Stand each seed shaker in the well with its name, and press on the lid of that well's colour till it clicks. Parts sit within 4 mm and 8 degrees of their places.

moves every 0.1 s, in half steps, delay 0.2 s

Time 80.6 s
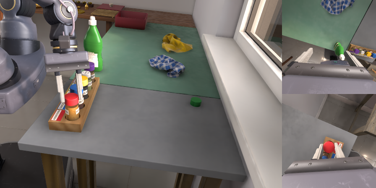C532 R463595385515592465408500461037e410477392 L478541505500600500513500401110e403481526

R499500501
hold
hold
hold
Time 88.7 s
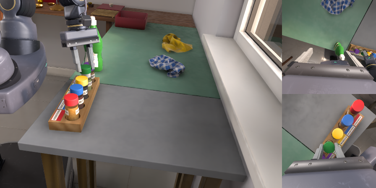C532 R465591427519595476421500439037e411477411 L478541505500600500513500401110e403481526

R497516497
R499516499
R499516499
R500520497
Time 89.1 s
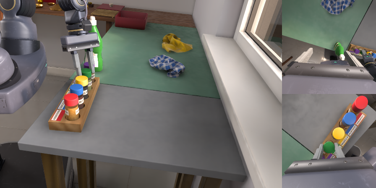C532 R465595427519595476421500439037e413477414 L478541505500600500513500401110e403481526

R499522496
R499524496
hold
hold
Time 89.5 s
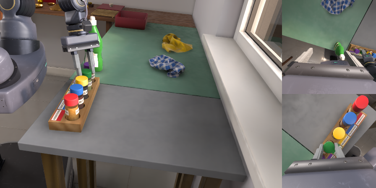C532 R465595427519595475421500439037e414478415 L478541505500600500513500401110e403481526

R497514497
R497504497
R496494499
R496484499
R497484500
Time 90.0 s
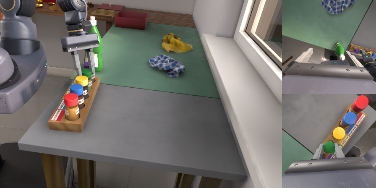C532 R465595427519595475421500439037e413478415 L478541505500600500513500401110e403481526

hold
hold
hold
R499504499
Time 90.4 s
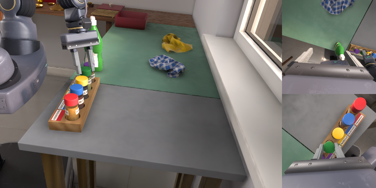C532 R465593427519595476421500439037e412477413 L478541505500600500513500401110e403481526

R499510499
R499510499
R499506499500500500517
R497502500
